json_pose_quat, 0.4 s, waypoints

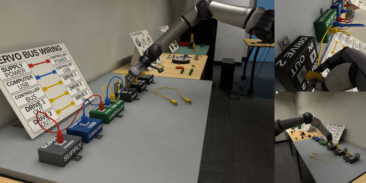R 567 -447 891, 47 -36 -81, 60 80 0, 3, tips 9 28 105, 13 49 106, 6 37 53, -8 36 47. Base. Camera 735 638 1209, -18 -93 -31, -98 19 0
{"arm": {"position": [0.567, -0.447, 0.891], "rotation": [0.293, 0.303, 0.902, -0.099], "gripper": 0.003, "thumb": [0.009, 0.028, 0.105], "index": [0.013, 0.049, 0.106], "middle": [0.006, 0.037, 0.053], "ring": [-0.008, 0.036, 0.047]}, "base": [0.000, 0.000, 0.000]}

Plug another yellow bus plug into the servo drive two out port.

{"arm": {"position": [0.565, -0.449, 0.885], "rotation": [0.291, 0.314, 0.898, -0.103], "gripper": 0.000, "thumb": [0.014, 0.047, 0.098], "index": [0.016, 0.030, 0.098]}}
